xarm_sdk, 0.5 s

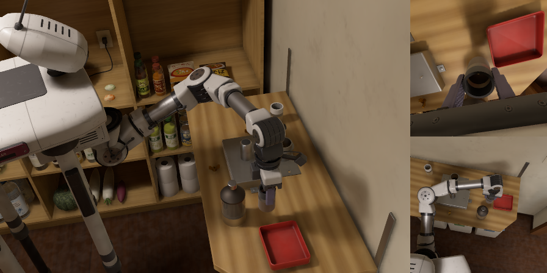R 576 -407 124, 0 1 -100, -31 -95 -1, 47. Base. Camera 143 -1059 1007, 29 70 -65, 89 -44 -8
arm.set_servo_cartesian([575.8, -407.1, 123.5, -179.7, 0.1, -18.3])
arm.set_gripper_position(363)
base.move(0.0, 0.0, 0.0)

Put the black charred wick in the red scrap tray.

arm.set_servo_cartesian([553.4, -481.7, 96.0, -179.9, -0.1, -18.4])
arm.set_gripper_position(290)
